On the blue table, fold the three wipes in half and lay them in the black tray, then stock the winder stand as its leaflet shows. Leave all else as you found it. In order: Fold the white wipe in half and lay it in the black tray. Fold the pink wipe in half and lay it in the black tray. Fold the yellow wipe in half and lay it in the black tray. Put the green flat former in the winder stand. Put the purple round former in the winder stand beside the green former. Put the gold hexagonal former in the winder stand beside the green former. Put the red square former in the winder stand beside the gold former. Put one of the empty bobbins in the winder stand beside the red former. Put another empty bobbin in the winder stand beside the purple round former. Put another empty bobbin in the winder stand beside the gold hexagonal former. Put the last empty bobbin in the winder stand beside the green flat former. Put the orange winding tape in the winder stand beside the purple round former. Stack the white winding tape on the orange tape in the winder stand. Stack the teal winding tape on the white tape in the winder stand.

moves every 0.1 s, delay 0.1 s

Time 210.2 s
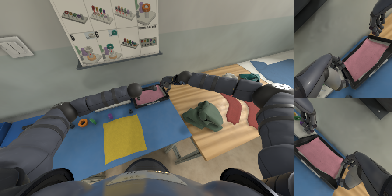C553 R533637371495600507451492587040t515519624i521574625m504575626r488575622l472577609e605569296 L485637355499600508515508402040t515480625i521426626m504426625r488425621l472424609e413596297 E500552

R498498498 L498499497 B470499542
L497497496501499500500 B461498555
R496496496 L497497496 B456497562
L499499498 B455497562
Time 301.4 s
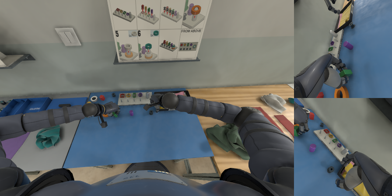C552 R513639332500600500468500595050t515515624i524579625m506579626r490540566l478539560e600594289 L443660331487598515424500435015t515471624i524442626m506441625r490460566l479461559e372577267 E500552

Lt501485496i499504498m499508497r500500497l500500497
Lt502481494i499507497m499509496
Lr500500497
Lt501484495i499508497r500500497l501500498
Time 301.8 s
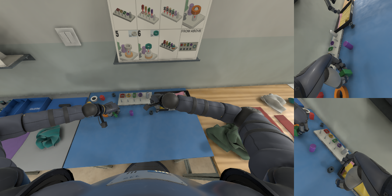C552 R513639332500600500468500595050t515515624i524579625m506579626r490540566l478539560e600594289 L442660331486598515424500435012t515468624i524442625m506443625r490460563l479461557e372577267 E500552

Ll501499498
Lm500509496r500500497l501499498
Lr500500497l500500498
hold
L500499500r500499497l500500498
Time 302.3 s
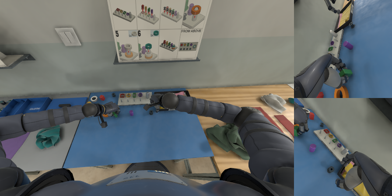C552 R513639332500600500468500595050t515515624i524579625m506579626r490540566l478539560e600594289 L442660331486598515424500435011t515469624i524442625m507443625r490460560l479460554e372577267 E500552

L501493500
L501487501
L502481503500501501500r499499499l500499499
L504478506500503500500
